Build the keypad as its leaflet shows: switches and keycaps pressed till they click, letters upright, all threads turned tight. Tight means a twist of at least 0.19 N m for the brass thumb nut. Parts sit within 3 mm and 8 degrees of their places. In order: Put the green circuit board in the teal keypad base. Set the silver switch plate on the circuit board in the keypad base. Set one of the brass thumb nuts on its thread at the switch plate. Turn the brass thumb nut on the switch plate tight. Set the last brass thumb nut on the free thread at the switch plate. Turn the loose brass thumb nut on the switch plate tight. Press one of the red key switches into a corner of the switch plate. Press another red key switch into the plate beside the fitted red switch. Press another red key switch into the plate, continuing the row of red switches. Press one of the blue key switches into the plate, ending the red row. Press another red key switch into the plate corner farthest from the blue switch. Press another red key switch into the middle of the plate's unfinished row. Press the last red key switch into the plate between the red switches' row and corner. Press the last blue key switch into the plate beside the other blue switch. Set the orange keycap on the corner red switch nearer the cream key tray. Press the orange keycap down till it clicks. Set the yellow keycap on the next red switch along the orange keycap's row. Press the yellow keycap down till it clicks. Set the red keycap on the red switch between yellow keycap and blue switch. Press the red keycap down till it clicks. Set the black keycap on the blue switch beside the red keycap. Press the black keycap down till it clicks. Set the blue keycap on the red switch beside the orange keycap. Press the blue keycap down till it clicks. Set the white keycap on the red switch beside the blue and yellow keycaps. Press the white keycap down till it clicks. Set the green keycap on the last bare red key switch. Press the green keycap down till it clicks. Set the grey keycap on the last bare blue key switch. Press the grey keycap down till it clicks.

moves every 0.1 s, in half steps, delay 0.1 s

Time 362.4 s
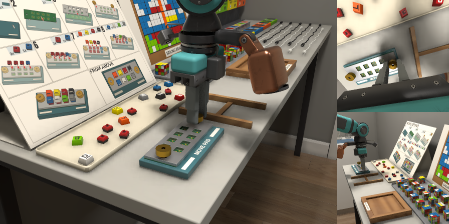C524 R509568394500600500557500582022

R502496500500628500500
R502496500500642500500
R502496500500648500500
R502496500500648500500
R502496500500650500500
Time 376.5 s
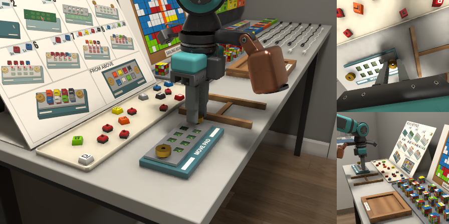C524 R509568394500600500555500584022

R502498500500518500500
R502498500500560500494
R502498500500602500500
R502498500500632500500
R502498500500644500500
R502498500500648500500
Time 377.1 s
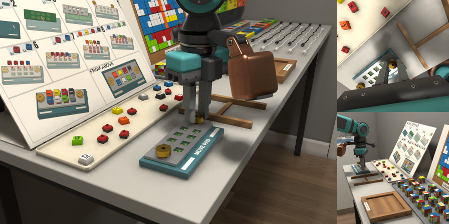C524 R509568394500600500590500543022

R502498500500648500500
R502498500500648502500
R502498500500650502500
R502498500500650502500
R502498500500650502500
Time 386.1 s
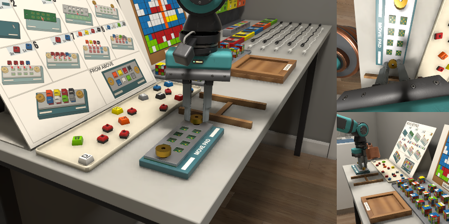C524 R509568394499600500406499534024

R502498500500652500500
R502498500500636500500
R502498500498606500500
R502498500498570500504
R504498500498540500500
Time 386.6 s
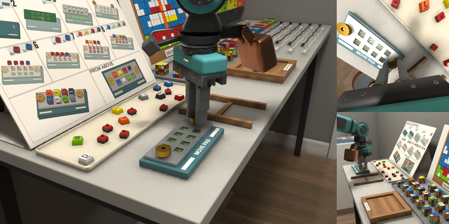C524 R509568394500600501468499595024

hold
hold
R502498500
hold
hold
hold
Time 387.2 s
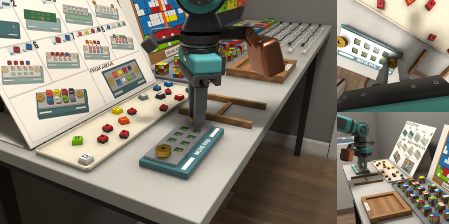C524 R509568394500600500480500598024

hold
hold
R502498500500500500510
R502498500500500500509
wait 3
R502488500
R502480500
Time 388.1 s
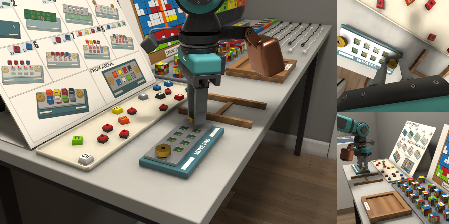C524 R509568394500600500480500598033

R492464497500494500500
R477454494500484500500
R443458487500466500500
R406472480500446500477
R375490473500426500500
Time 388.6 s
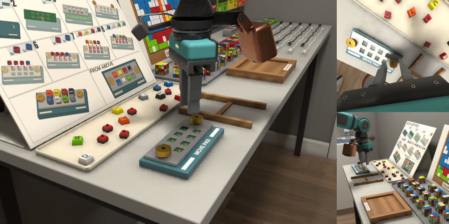C524 R504561393500600500469500595033

R355504469500414500500
R350512467500412502500
R357518469500416502500
R383516474500430502500
R416512481500448502500
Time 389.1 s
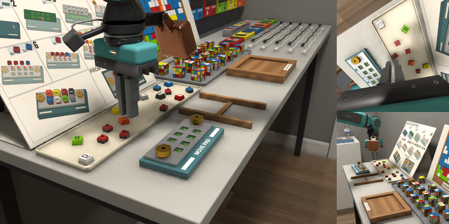C524 R473564386501600500420501560010

R451504488500470502500
R477500494
hold
hold
hold
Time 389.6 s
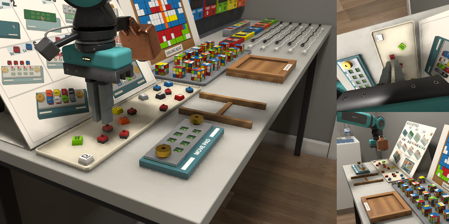C524 R467564385500600500413500549010

R502512500
R502524498500502500500
R502532498
R502532498
R504524500
R504514500
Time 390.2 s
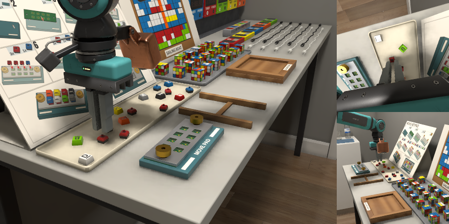C524 R467570385500600500413500550010

hold
hold
R502498500
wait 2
R502498500500500500490
hold
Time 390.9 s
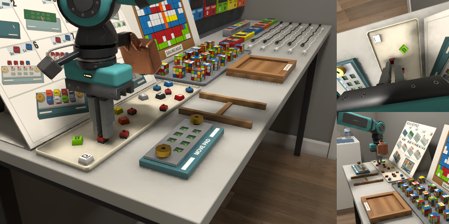C524 R467571385500600500413500550009

hold
hold
R502492500
R502484500
R510466497
R521446492
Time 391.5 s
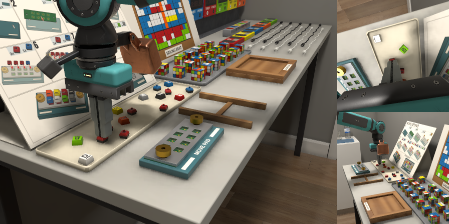C524 R467571385500600500413500550003

R549438482500498502500
R581444467500496500500
R611464456500494500500
R628488448
R620502453500494500500
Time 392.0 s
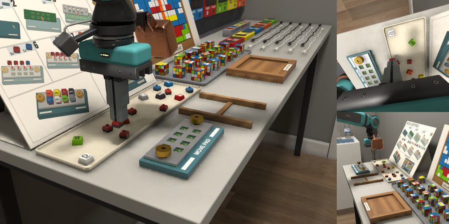C524 R480561380500600500412500548003

R595508463
R564506476
R535504487
hold
hold
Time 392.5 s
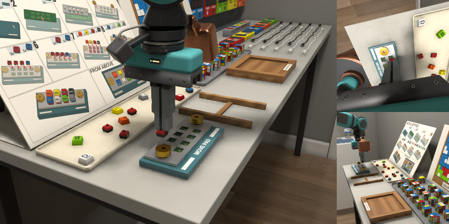C524 R495563374500600500411500546003

hold
hold
R502510498
R502520498
R502526498
R502522500
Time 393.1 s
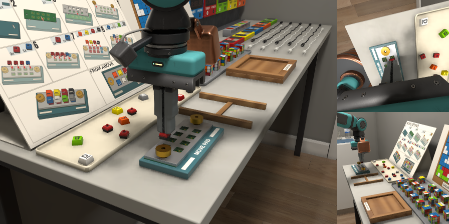C524 R495565373500600500411500546003

R502520500
R502520500
R504522500
R504524500
hold
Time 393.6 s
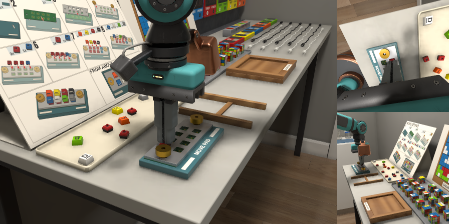C524 R495568373499600500411499546003

R502524500
hold
hold
R502514500
R504504500
R504498500
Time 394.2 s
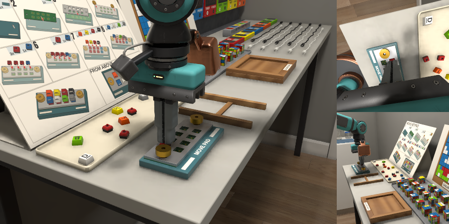C524 R495568373500600500411500546003

R504494500
R504492500
hold
hold
R502492500500500500510
R502492500500500500507
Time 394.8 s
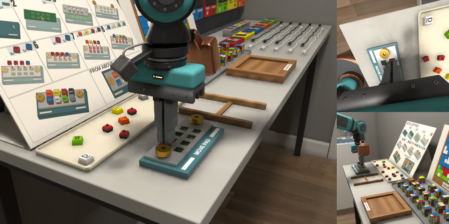C524 R495568373500600500411500546011

hold
hold
hold
R502492500
R500484502
R491470511500496500500
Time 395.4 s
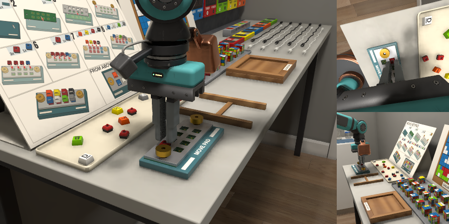C524 R495567373500600500411500546009

R476462522500490500500
R451464541500480500500
R433476556500474500500
R422494567500470500500
R422510567500470500500
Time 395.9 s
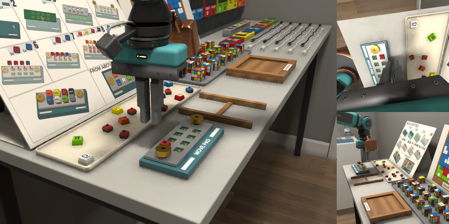C524 R485562381500600500406500535009

R437514556500474502500
R455512540500482502500
R476506522
hold
hold
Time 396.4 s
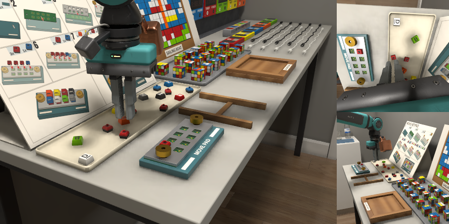C524 R476564389500600500403500523009

hold
hold
R502512500500498500500
R500524502
R500534502
R500532500
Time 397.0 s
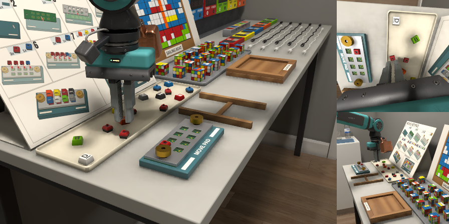C524 R476568390500600500402500522009

R502524500
R504514500
hold
hold
hold
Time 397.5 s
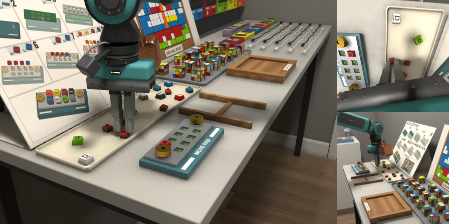C524 R476571390500600500402500522010

R502498500500500500491
hold
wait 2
R502494500
R502486500
R506470497500502502500
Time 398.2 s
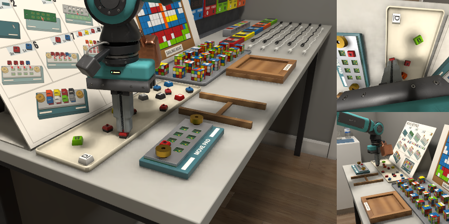C524 R476571390500600500402500522003

R515452493500504500500
R537442483500510500500
R564446470500520500500
R587462460500528500500
R604482452500534500500
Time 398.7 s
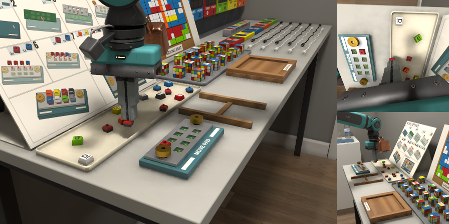C524 R482563387500600500404500529003

R598498455500532500500
R579506463500524500500
R552506475500516498500
R529502487
R514500495
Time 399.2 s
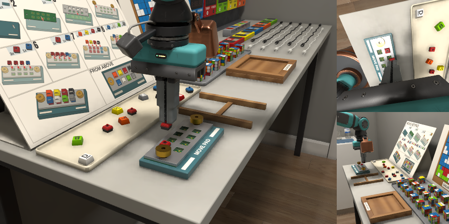C524 R497563379500600500411500545003

hold
hold
hold
R504508500
R502520500
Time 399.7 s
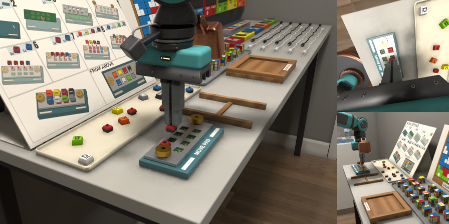C524 R498563379501600500411500546003

R502526500
R502524500
R502520500
R502520500
R502522500
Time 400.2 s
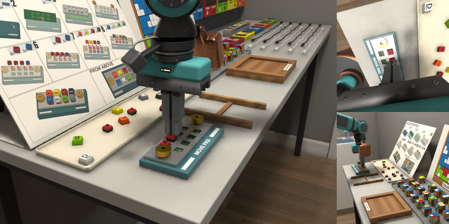C524 R498568379501600500411500546003

R502524500
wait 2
R504512500
R504504500
R504498500
R504494500
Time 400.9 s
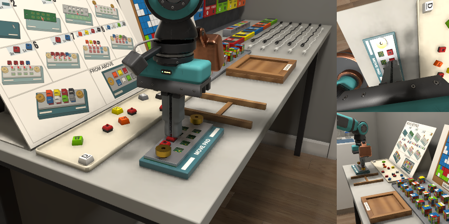C524 R498568379500600500411500546003

R504492500
hold
hold
R502492500500500500510
R502492500500500500507
hold
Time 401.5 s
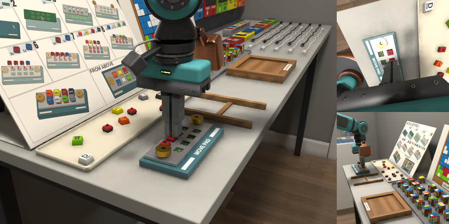C524 R498568379500600500411500546009

hold
hold
R502490500
R496480502500502502500
R479466512500504502500
R454458526500510500500
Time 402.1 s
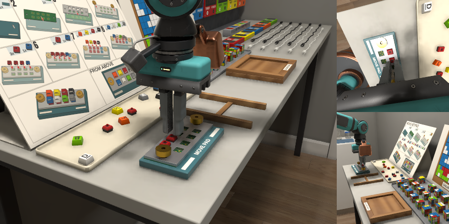C524 R498566379500600500411500546009

R420466543500514500500
R393482558500520500500
R378500567500522500500
R380514567500522500500
R403516555500518502500
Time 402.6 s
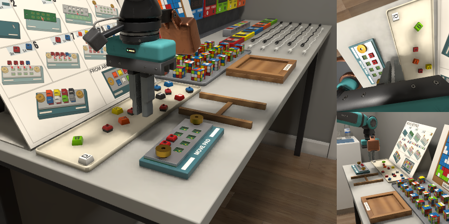C524 R480562389501600500417501556009

R429514540500514502500
R462506522
hold
hold
hold
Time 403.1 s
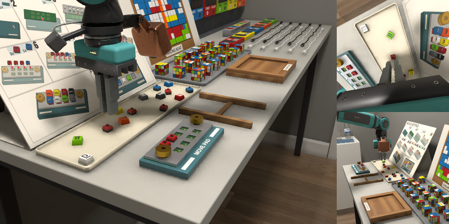C524 R468565395500600500422500562009

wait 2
R502510500
R500524500
R500532500
R500532502
R502522502
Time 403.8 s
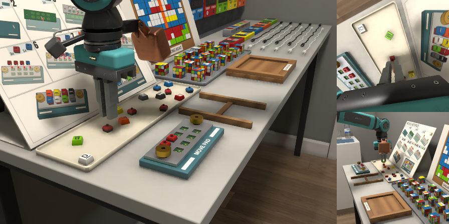C524 R468568395500600500422500562009

R502514500
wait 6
R504500500
hold
hold
R504500500500500500491
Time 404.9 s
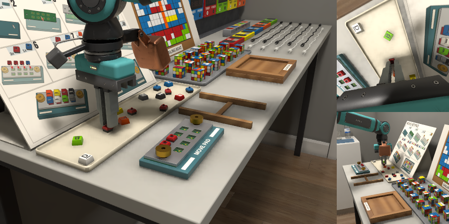C524 R468571396500600500422500562009

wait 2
R502500500
R502498500
R502492500
R504482500
R510462497
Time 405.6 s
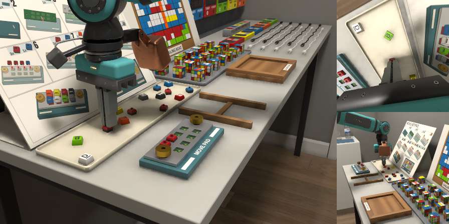C524 R468571396500600500422500562003

R521446492500498500500
R547442484500492500500
R574446475500488500500
R603464467500482500500
R625482459500480500500
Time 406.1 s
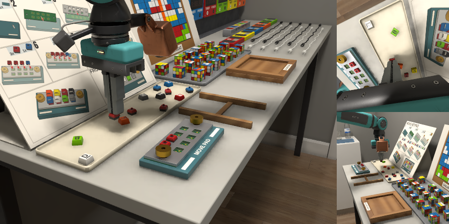C524 R475562393500600500419500559003

R629500456500480500500
R623508459500480500500
R598508469500484500500
R568506478500488500500
R539504486
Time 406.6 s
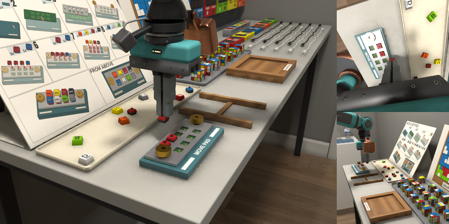C524 R498562385499600500412499548003

hold
R510498497
hold
R504496500
hold
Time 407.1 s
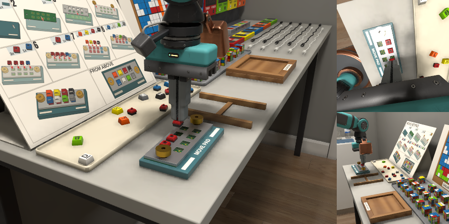C524 R501563384500600500411500546003

R502500500
R502510500
R502520500
R502524500
R502522500
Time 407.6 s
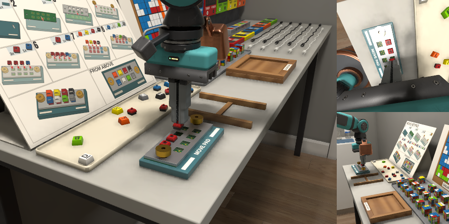C524 R501565384500600500411500546003

R502520500
R502520500
R502522500
R502524500
R504524500
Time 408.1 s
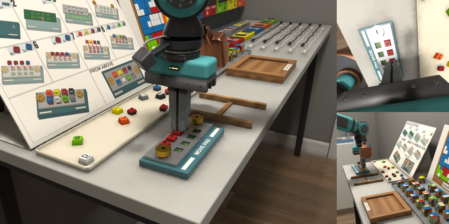C524 R501568384499600500411499546003

hold
R504514500
R504504500
R504498500
R504494500
hold
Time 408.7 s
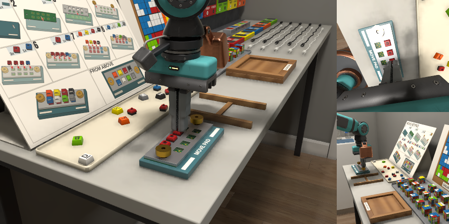C524 R501568384500600500411500546003

hold
hold
R504494500500500500510
R504494500500500500507
R502494500
hold
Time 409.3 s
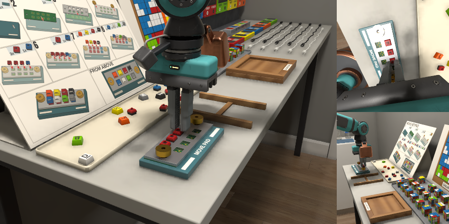C524 R501568384499600500411499546009

R500492500
R502486502
R501472514
R497458534500502500500
R492452567500504500500
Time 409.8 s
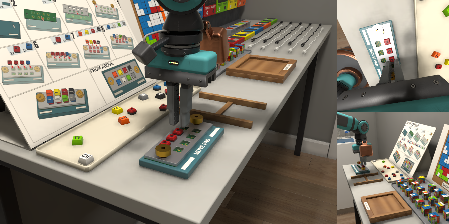C524 R501565386500600500411500546009

R485458600500508500500
R481470628500510500500
R477486645500510500500
R478496653500510500500
R478504655502510500500
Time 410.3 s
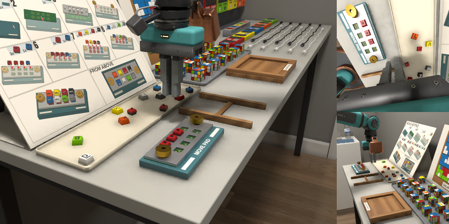C524 R497559410500600499414500551009

R478510657502510500500
R476516657502510500500
R478518653502510500500
R479518644502510500500
R483516622502508500500
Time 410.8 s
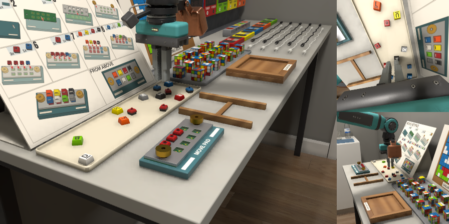C524 R492562438500600500418500557009

R486510592502506502500
R493506559
hold
R501500512500502500500
hold
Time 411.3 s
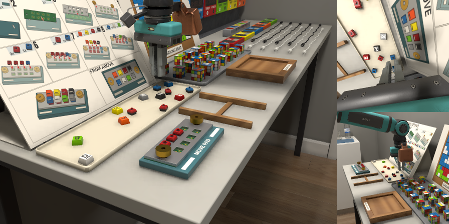C524 R490564453500600500420500559009

hold
hold
hold
R502510500500502500500
R502522498500504500500
R502532498
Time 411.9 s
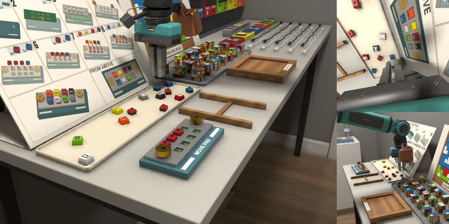C524 R490566453500600500420500560009

R502532498
R502522500
R502514500
hold
hold
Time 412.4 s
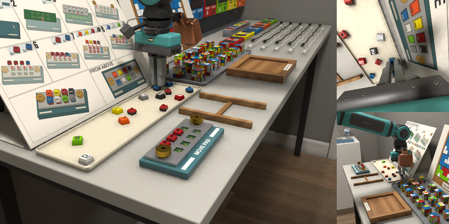C524 R490571453500600500421500561009

hold
hold
R502498500500500500491
hold
hold
hold
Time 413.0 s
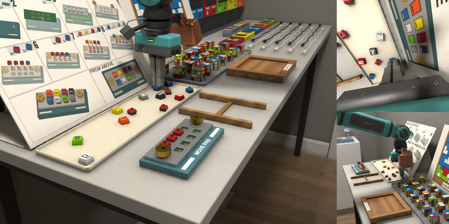C524 R490571453500600500421500561003

R502492500
R502484500
R503468494500498502500
R505450486500490502500
R509440465500474500500
R515440440500454500500
